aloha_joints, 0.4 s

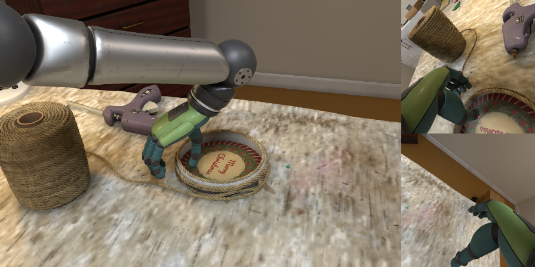R joints 47 38 -45 97 34 -78 40, 625 -219 204, 0 0 -100, 100 0 0, 96, tips 15 -12 123, 21 106 124, 4 106 125, -13 107 122, -28 104 102. L joints 60 1 -77 37 47 -107 156, 579 136 27, 1 -1 -100, 49 -87 1, 43, tips 15 -18 125, 21 -76 125, 4 -75 125, -13 -76 122, -28 -78 109. Camera 117 -152 454, 74 38 -56, 42 -90 -5
[1.039, 0.021, -1.335, 0.652, 0.813, -1.862, 2.720, 0.45, 0.015, -0.018, 0.125, 0.021, -0.076, 0.125, 0.004, -0.075, 0.125, -0.013, -0.076, 0.122, -0.028, -0.078, 0.109, 0.815, 0.663, -0.782, 1.692, 0.597, -1.358, 0.694, 1.00, 0.015, -0.012, 0.123, 0.021, 0.106, 0.124, 0.004, 0.106, 0.125, -0.013, 0.107, 0.122, -0.028, 0.104, 0.102]

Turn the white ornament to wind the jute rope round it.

[1.053, 0.098, -1.360, 0.837, 0.792, -1.906, 2.653, 0.44, 0.015, -0.018, 0.125, 0.021, -0.076, 0.125, 0.004, -0.075, 0.125, -0.013, -0.076, 0.122, -0.028, -0.078, 0.109, 0.815, 0.663, -0.782, 1.692, 0.597, -1.358, 0.695, 1.00, 0.015, -0.012, 0.123, 0.021, 0.106, 0.124, 0.004, 0.106, 0.125, -0.013, 0.107, 0.122, -0.028, 0.104, 0.102]
